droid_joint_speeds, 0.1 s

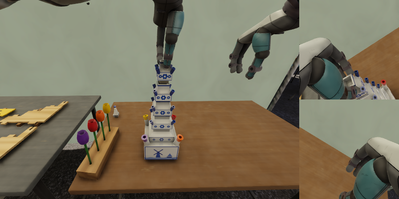R joints 143 57 -73 109 83 -88 43, 727 -233 1144, 1 0 -100, 98 17 1, 49, tips 21 23 153, 29 93 154, 6 93 154. L joints 158 34 -81 114 86 -103 87, 636 30 1186, 2 1 -100, -98 -18 -2, 24, tips 22 -37 153, 31 -81 154, 6 -82 154. Torso joints 268. Head 10 28. Camera 271 15 1245, 87 15 -47, 17 -98 0

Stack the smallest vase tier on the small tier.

[0.00, 0.00, 0.00, 0.00, 0.00, 0.00, 0.00, 0.58, 0.000, 0.000, 0.000, 0.000, 0.000, 0.000, 0.000, 0.000, 0.000, -0.04, 0.01, -0.02, 0.05, -0.04, 0.02, 0.04, 0.92, 0.010, 0.020, 0.009, -0.004, -0.024, 0.018, -0.002, -0.006, 0.009, 0.000, 0.00, 0.00]
